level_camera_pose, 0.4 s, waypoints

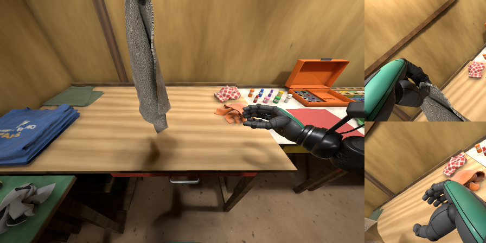R 213 251 309, -92 23 33, 33 -1 94, 53, tips 15 13 124, 21 81 125, 4 81 125, -12 82 121, -28 84 109. L -82 -27 341, 20 86 48, -34 52 -78, 0, tips 16 -48 120, 22 -60 125, 4 -58 124, -12 -54 121, -27 -56 109. Base. Head 0 32. Camera 1261, 0 66 75, 100 0 0
R553563327408523533533499594053t500500500i500500500m500500500r500500500l500500500 L480493335520586548466552422000t500500500i500500500m500500500r500500500l500500500 B500500500 E500500

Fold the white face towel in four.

R546563327409519537537499593055t500499500i500501500m500501500r500501500l500501500 L480493337515585550474552419000t504479488i498519492m500507497
